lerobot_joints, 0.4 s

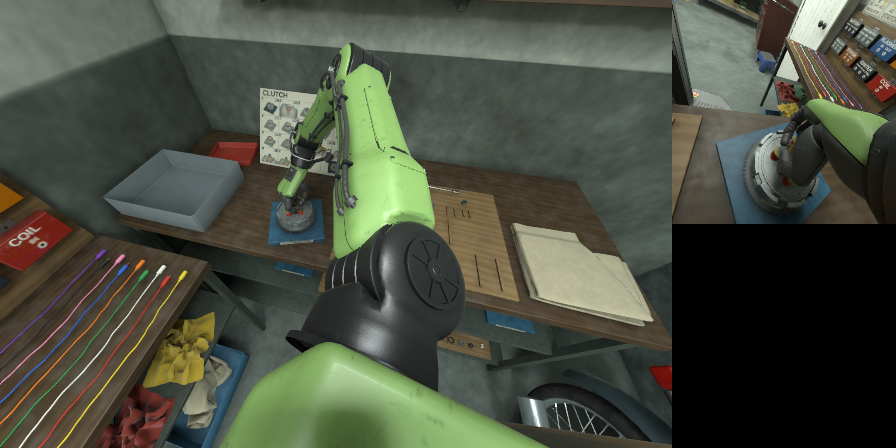R joints -61 117 71 59 59, 393 -472 98, -11 2 -99, 34 94 -2, 0, tips 15 36 107, 21 55 109, 6 44 70, -10 41 63. Torso joints 748. Base. Head -66 52. Camera 80 -69 646, 25 -56 -79, -91 -41 0
{"j1.pos": -60.8, "j2.pos": 117.2, "j3.pos": 71.1, "j4.pos": 59.5, "j5.pos": 58.5, "grip.pos": 0, "thumb_x.pos": 14.8, "thumb_y.pos": 35.6, "thumb_z.pos": 107.1, "index_x.pos": 20.6, "index_y.pos": 54.6, "index_z.pos": 109.0, "middle_x.pos": 6.4, "middle_y.pos": 44.0, "middle_z.pos": 69.6, "ring_x.pos": -10.0, "ring_y.pos": 40.6, "ring_z.pos": 62.6, "t1.pos": 748.1, "forward.pos": 0.0, "left.pos": 0.0, "turn_left.pos": 0.0, "pan.pos": -66.0, "tilt.pos": 52.1}

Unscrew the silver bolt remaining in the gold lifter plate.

{"j1.pos": -60.9, "j2.pos": 117.2, "j3.pos": 71.1, "j4.pos": 59.5, "j5.pos": 58.5, "grip.pos": 0, "thumb_x.pos": 9.7, "thumb_y.pos": 35.5, "thumb_z.pos": 106.1, "index_x.pos": 26.1, "index_y.pos": 55.1, "index_z.pos": 108.1, "middle_x.pos": 6.4, "middle_y.pos": 44.0, "middle_z.pos": 69.4, "ring_x.pos": -10.0, "ring_y.pos": 40.6, "ring_z.pos": 62.7, "t1.pos": 748.0, "forward.pos": 0.0, "left.pos": 0.0, "turn_left.pos": 0.0, "pan.pos": -66.0, "tilt.pos": 52.1}
